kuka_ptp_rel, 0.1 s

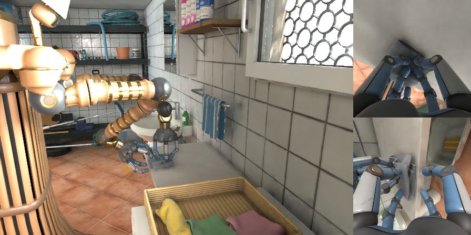R joints -9 93 -136 130 35 -102 21, 493 51 20, 80 -4 -60, -39 72 -57, 80, tips 0 -49 179, 50 0 179, 0 50 178, -50 0 179. L joints 30 88 -106 110 81 -75 -111, 594 45 32, 0 0 -100, 98 -22 0, 22, tips 0 21 179, 21 0 179, 0 -21 179, -21 0 179. Torso joints 279. Base. Camera 253 -1242 611, 29 92 -25, 95 -30 -1

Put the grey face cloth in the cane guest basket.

R: GRIP(79.8)
L: PTP_REL {A1 0.21, A2 -0.03, A3 -0.06, A4 0.80, A5 -0.26, A6 -0.08, A7 0.62}
L: GRIP(25.1)
